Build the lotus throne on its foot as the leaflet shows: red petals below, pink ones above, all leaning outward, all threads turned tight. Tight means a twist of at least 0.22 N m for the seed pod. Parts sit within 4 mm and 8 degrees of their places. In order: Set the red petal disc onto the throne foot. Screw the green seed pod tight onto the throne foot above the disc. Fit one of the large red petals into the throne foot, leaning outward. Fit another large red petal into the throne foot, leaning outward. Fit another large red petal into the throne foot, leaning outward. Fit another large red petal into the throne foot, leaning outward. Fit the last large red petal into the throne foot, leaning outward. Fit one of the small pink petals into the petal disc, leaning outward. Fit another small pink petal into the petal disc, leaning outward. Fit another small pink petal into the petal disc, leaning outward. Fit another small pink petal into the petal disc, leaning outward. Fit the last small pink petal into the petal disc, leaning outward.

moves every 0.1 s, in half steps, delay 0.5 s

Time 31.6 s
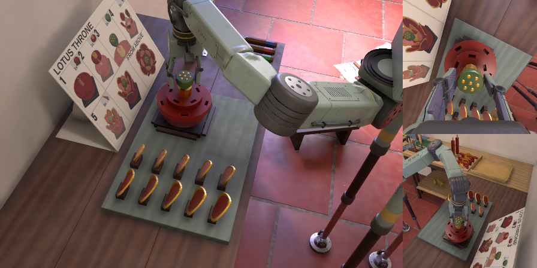C549 R497697470500600500598500519051e546642394

hold
hold
R498502499500546500500
R498502499500592500500
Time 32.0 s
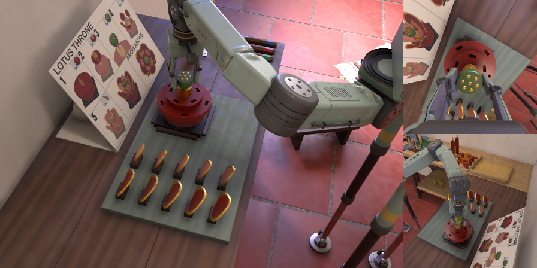C549 R497697470500600500598500520049e546642394

R498502499500610500500
R498502499500612500500
R498502499502614501500e483542498
R498502499502614501500
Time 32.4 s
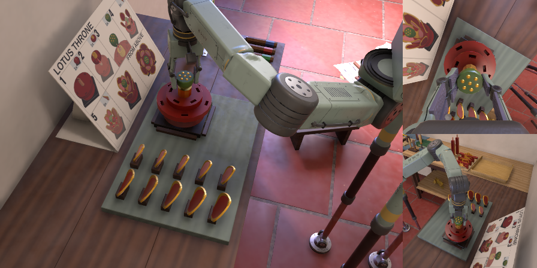C549 R497697470500600500599500516049e545643394

R498502499500614500500
R498502499500614500500
R498502499502614501500e498506499
R498502499502612501500
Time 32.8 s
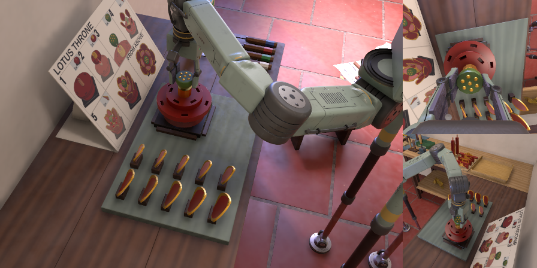C549 R497697470500600500586500449049e543648393

R497502501502612501500e497506501
R497502501501610498500e502494501
R497502501503612499500
R497502501503610499500e500500500
